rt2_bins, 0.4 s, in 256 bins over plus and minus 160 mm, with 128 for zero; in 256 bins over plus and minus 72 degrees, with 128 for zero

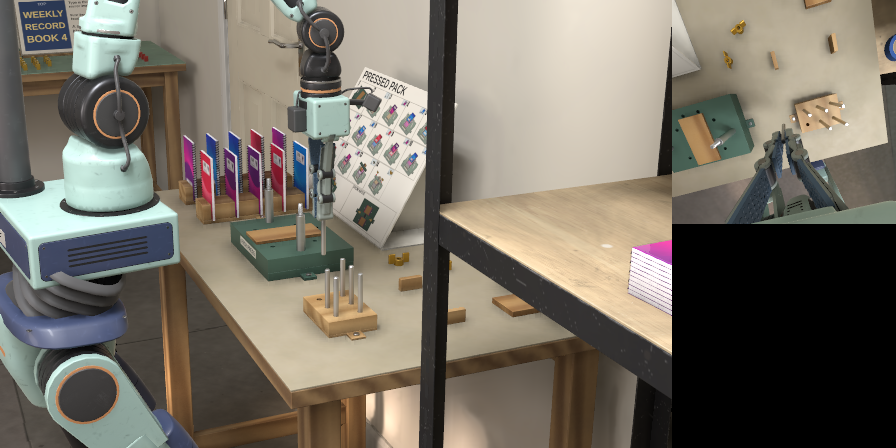R 347 -95 159, 0 -1 -100, -13 -99 1, 6. Camera -421 -1491 662, 47 82 -32, 87 -49 0

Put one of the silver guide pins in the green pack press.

0 168 191 128 128 128 128 255
